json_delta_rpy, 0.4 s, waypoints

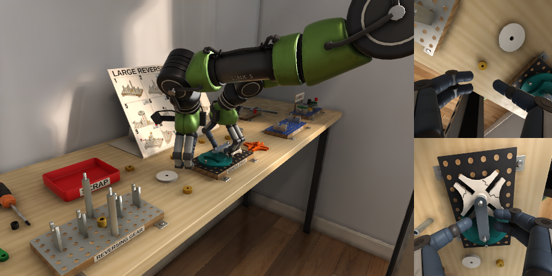R 423 1 843, 0 0 -100, -100 1 0, 33, tips 0 -26 129, 12 24 130, -12 24 130. L 389 198 879, 0 0 -100, 49 -87 0, 30, tips 0 24 129, 12 -23 130, -12 -23 130. Base. Camera -19 660 1177, 57 -75 -35, -79 -61 2

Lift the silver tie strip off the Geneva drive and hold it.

{"right": {"position": {"x": 0.3, "y": 0.1, "z": -0.1}, "grip": 0.25, "thumb": {"thumb_x": 0.0, "thumb_y": 2.5, "thumb_z": 0.0}, "index": {"index_x": 0.0, "index_y": -2.4, "index_z": 0.0}, "middle": {"middle_x": 0.0, "middle_y": -2.5, "middle_z": 0.0}}, "left": {"position": {"x": 0.5, "y": -0.1, "z": 1.1}, "rotation": {"roll": 0.0, "pitch": 0.1, "yaw": 0.1}, "thumb": {"thumb_x": 0.0, "thumb_y": -0.8, "thumb_z": 0.0}, "index": {"index_x": 0.0, "index_y": 0.3, "index_z": -0.1}, "middle": {"middle_x": 0.0, "middle_y": -0.1, "middle_z": 0.0}}, "base": {"forward": -0.4, "left": -0.6, "turn_left": 0.0}}
